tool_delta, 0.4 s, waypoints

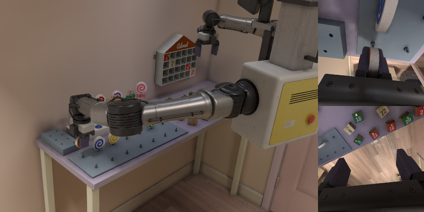R 270 416 1623, 0 100 0, 87 0 50, 94. L -256 691 1131, 0 100 1, 72 0 -70, 12. Base. Camera 764, 3 41 91, 100 -7 0

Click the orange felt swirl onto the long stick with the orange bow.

R500500500 L557406377497501506497 B500500500
